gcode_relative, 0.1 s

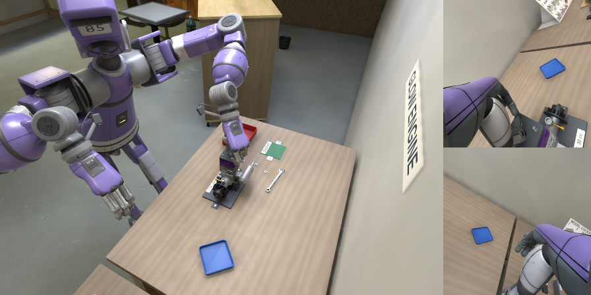R 428 -272 262, 0 0 -100, 100 -1 0, 69, tips 15 5 125, 21 89 125, 4 89 126, -12 89 122. L 514 96 158, -1 1 -100, -90 43 1, 0, tips 17 -35 106, 19 -56 108, 6 -44 67, -10 -42 59. Base. Camera 876 -425 796, -46 58 -68, 79 61 -1

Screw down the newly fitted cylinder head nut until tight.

T1 G91 G1 X0.0 Y0.0 Z0.0 A0.0 B0.0 C0.0 S69.1
T2 G91 G1 X0.0 Y0.0 Z0.0 A0.2 B0.2 C-7.4 S0.0
